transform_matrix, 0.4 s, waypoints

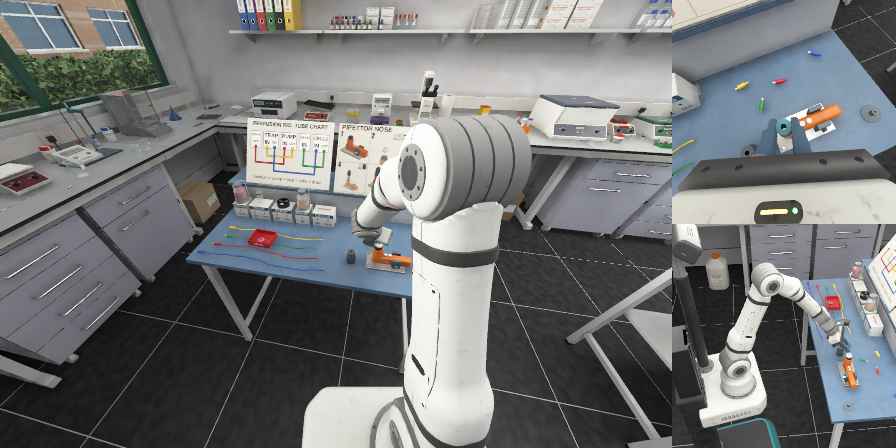R 592 3 996, 56 -32 -77, -50 -87 0, 19. Base. Head 0 40. Camera 9 150 1546, 77 0 -64, 0 -100 0
matrix: 0.663 -0.498 0.559 0.592 -0.382 -0.867 -0.319 0.003 0.644 -0.002 -0.765 0.996; gripper: 0.019
base: 0.000 0.000 0.000
head: 0.001 0.696

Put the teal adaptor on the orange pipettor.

matrix: 0.660 -0.503 0.558 0.600 -0.384 -0.864 -0.325 -0.010 0.646 0.000 -0.764 0.993; gripper: 0.001
base: 0.001 0.000 0.000
